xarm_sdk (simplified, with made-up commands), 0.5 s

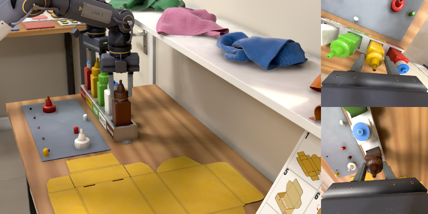R 588 -147 148, -1 0 -100, 97 -25 0, 44. L 588 117 146, 0 0 -100, -27 96 0, 56. Base. Camera 160 -1517 678, 35 86 -37, 93 -38 0
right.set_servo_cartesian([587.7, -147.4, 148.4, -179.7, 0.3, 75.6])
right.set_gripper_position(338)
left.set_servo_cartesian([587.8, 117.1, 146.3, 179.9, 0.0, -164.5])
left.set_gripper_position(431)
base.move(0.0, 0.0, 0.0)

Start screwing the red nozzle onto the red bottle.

right.set_servo_cartesian([587.9, -147.5, 147.3, -180.3, -0.1, 7.2])
right.set_gripper_position(270)
left.set_servo_cartesian([588.3, 116.7, 154.2, 179.8, -0.1, -113.2])
base.move(-0.1, 0.1, 0.0)
